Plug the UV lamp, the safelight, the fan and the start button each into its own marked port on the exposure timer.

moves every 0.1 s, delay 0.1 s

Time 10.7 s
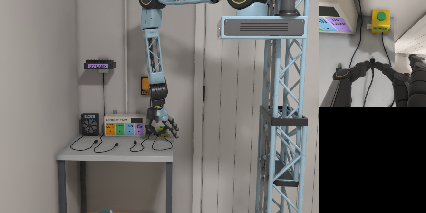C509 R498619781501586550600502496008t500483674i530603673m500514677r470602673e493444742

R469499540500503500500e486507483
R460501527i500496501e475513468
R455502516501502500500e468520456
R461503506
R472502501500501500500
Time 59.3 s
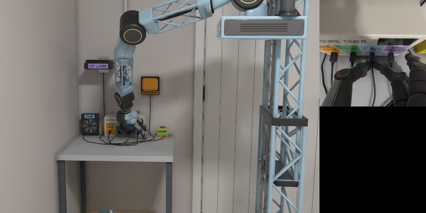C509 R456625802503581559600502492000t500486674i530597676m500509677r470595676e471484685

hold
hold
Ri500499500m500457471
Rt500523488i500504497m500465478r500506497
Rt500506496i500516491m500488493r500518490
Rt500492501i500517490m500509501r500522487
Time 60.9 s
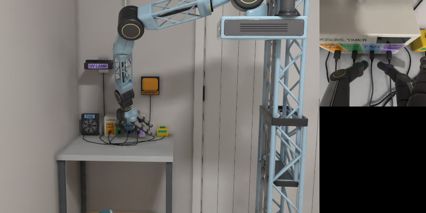C509 R456620798503581559600502492024t500475676i530624657m500523678r470625657e469479683

R498465466496499500500
R498466461495499500500
R498469458495499500500
R498474461496499500500
R499479467496499499500
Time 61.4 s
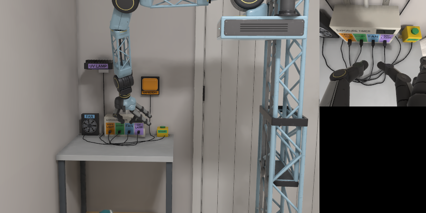C509 R455603779500585553600503495024t500475676i530624657m500523678r470625657e465451680

R500486475497499499500
R499491483
R500496492499500500500
R500498497
hold
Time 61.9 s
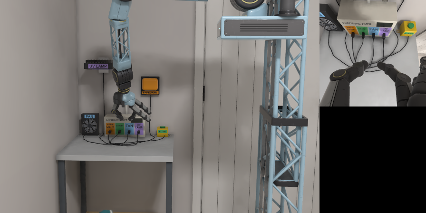C509 R455597769500586551600502496024t500475676i530624657m500523678r470625657e465440674

hold
hold
hold
hold
hold
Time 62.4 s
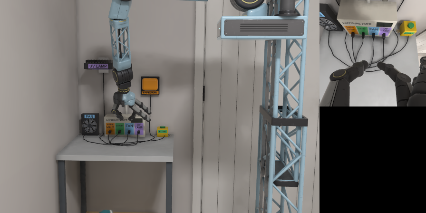C509 R455597769500586550600502496024t500475676i530624657m500523678r470625657e465439675

hold
hold
hold
hold
hold
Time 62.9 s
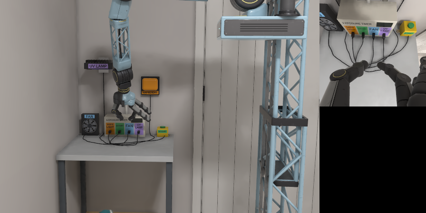C509 R455597769500586550600502496024t500475676i530624657m500523678r470625657e465439675

hold
hold
hold
hold
hold
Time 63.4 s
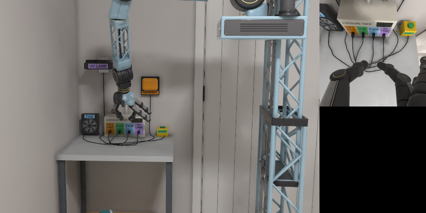C509 R455597769500586550600502496024t500475676i530624657m500523678r470625657e465439675

done
